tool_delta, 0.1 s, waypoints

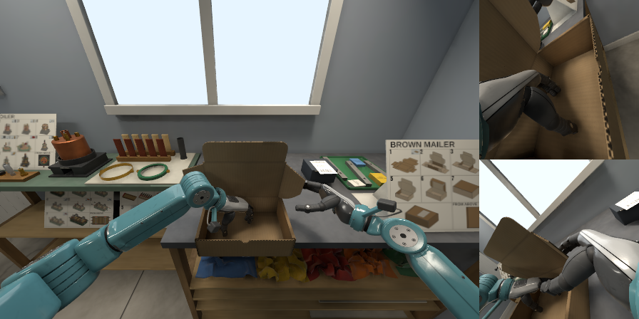R 163 310 351, -99 9 11, 11 0 99, 78, tips 15 1 124, 21 94 125, 4 95 125. L -8 443 356, 1 100 1, -83 1 -56, 77, tips 15 0 124, 21 -92 125, 4 -92 125. Base. Head 0 29. Camera 1260, 0 48 88, 100 0 0

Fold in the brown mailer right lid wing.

R504493547482501501496t500500500i500497501m500496501 L500504516496502500504t506502500i501499500m500496501 B500500500 E501503
